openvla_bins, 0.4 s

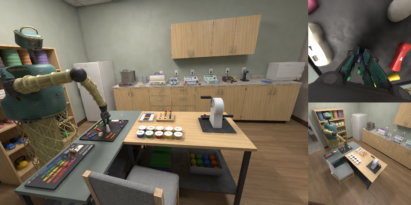R -542 254 1482, 6 94 33, -70 28 -66, 15. Base. Camera 712, -6 -94 -33

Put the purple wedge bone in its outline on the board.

128 119 125 128 128 128 15 128 128 128
